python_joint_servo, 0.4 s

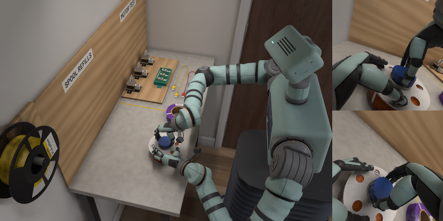R joints 85 20 -68 97 89 -132 149, 493 45 924, 0 0 -100, 96 -28 0, 49, tips 12 8 104, 17 69 105, 2 68 105. L joints 20 41 -34 125 12 -43 124, 479 76 908, 34 -87 -37, -94 -33 -9, 81, tips 15 7 103, 18 -89 104, 3 -90 105. Torso joints 220. Base. Camera 315 813 1839, 16 -71 -68, -98 -22 0
right.servo_j([1.483, 0.347, -1.190, 1.688, 1.559, -2.303, 2.609])
right.gripper.move(0.049)
right.move_thumb(0.012, 0.008, 0.104)
right.move_index(0.017, 0.069, 0.105)
right.move_middle(0.002, 0.068, 0.105)
left.servo_j([0.345, 0.716, -0.593, 2.188, 0.206, -0.750, 2.158])
left.gripper.move(0.081)
left.move_thumb(0.015, 0.007, 0.103)
left.move_index(0.018, -0.089, 0.104)
left.move_middle(0.003, -0.090, 0.105)
torso.move(0.220)
base.move(0.000, 0.000, 0.000)

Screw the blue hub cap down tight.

right.servo_j([1.457, 0.364, -1.167, 1.717, 1.491, -2.243, 2.470])
right.gripper.move(0.050)
right.move_thumb(0.013, 0.006, 0.104)
right.move_index(0.017, 0.070, 0.105)
right.move_middle(0.002, 0.069, 0.105)
left.servo_j([0.348, 0.713, -0.598, 2.174, 0.210, -0.747, 2.157])
left.move_thumb(0.010, 0.005, 0.103)
left.move_index(0.018, -0.089, 0.105)
left.move_middle(-0.001, -0.086, 0.106)
base.move(0.000, 0.000, -0.001)
